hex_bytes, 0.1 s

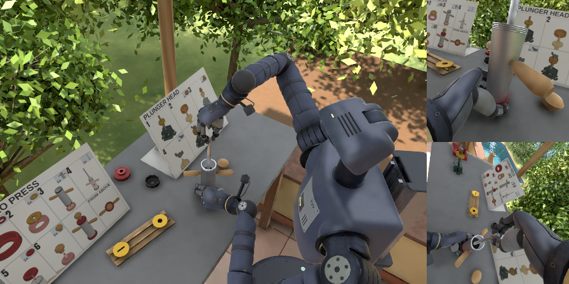R 13 741 771, 0 100 0, -95 0 -30, 3, tips 15 36 125, 23 57 125, 6 52 125, -10 42 59, -21 41 54. L 19 1019 774, -13 64 76, 98 21 0, 64, tips 18 -15 124, 21 -98 125, 1 -90 130, -10 -40 65, -22 -39 59. Base. Camera 1858, 2 70 71, 100 -3 0

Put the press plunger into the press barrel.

7FF8008E8800800800FFF8008008008008008008008008008008008008008008008008008008008008007B7800800800800800800800800800800800800800800800800800800
